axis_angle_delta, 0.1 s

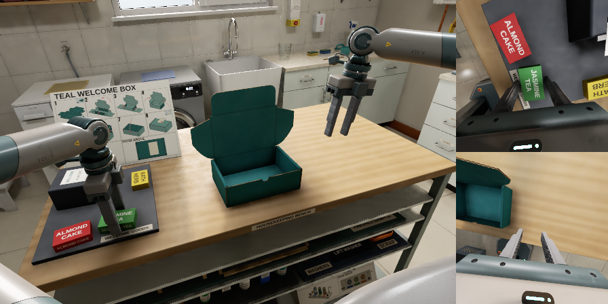R 643 -274 163, -1 15 -99, 7 -99 -15, 50. L 604 396 31, -1 0 -100, 100 -8 -1, 69. Base. Camera 17 220 539, 84 -20 -51, -26 -97 -5

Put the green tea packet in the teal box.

right position: 0.0 0.0 0.0
left position: 0.0 0.0 -0.1; rotation: 0.22 0.95 -0.24 0.1; gripper: 6.6
base: 0.0 0.0 0.0
